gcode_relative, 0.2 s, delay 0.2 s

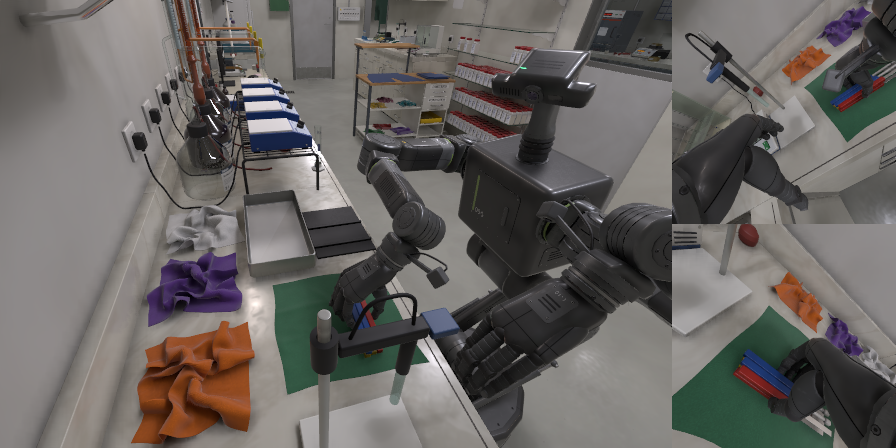R 508 175 27, 0 -1 -100, 100 5 0, 33, tips 15 15 124, 21 63 126, 4 63 125, -12 62 122, -27 92 108. L 386 378 154, 0 0 -100, -100 0 0, 96, tips 15 12 123, 21 -106 124, 4 -106 125, -13 -107 122, -28 -104 102. Base. Camera 675 561 547, -23 -79 -57, -96 26 2

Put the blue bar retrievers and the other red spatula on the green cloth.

T1 G91 G1 X-0.5 Y0.1 Z-0.7 A0.0 B0.0 C0.0 S18.3
